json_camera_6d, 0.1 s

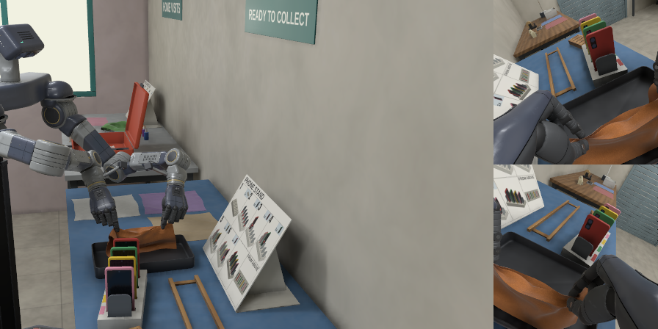R -423 205 1781, 24 92 32, 33 24 -91, 0, tips 14 40 123, 17 53 125, 7 45 63, -10 43 55, -22 42 50. L -274 205 1826, -28 95 15, -32 -24 92, 1, tips 16 -29 124, 19 -44 123, 6 -45 63, -10 -43 55, -22 -42 51. Base. Camera 820, 4 -96 -28
{"right": {"position": [-0.423, 0.205, 1.781], "rotation": [0.915, -0.321, 0.245, 0.328, 0.237, -0.914], "gripper": 0.000, "thumb": [0.014, 0.040, 0.123], "index": [0.017, 0.053, 0.125], "middle": [0.007, 0.045, 0.063], "ring": [-0.010, 0.043, 0.055], "little": [-0.022, 0.042, 0.050]}, "left": {"position": [-0.274, 0.205, 1.826], "rotation": [-0.904, -0.211, -0.371, -0.320, -0.241, 0.916], "gripper": 0.001, "thumb": [0.016, -0.029, 0.124], "index": [0.019, -0.044, 0.123], "middle": [0.006, -0.045, 0.063], "ring": [-0.010, -0.043, 0.055], "little": [-0.022, -0.042, 0.051]}, "base": [0.000, 0.000, 0.000]}

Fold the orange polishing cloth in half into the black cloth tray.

{"right": {"position": [-0.420, 0.216, 1.774], "rotation": [0.914, -0.322, 0.248, 0.327, 0.221, -0.919], "gripper": 0.000, "thumb": [0.016, 0.054, 0.118], "index": [0.019, 0.041, 0.119], "middle": [0.007, 0.045, 0.063], "ring": [-0.010, 0.043, 0.055], "little": [-0.022, 0.042, 0.050]}, "left": {"position": [-0.271, 0.216, 1.820], "rotation": [-0.906, -0.211, -0.366, -0.321, -0.221, 0.921], "gripper": 0.000, "thumb": [0.016, -0.046, 0.120], "index": [0.020, -0.032, 0.117], "middle": [0.006, -0.045, 0.063], "ring": [-0.010, -0.044, 0.055], "little": [-0.021, -0.041, 0.051]}, "base": [0.000, 0.000, 0.000]}
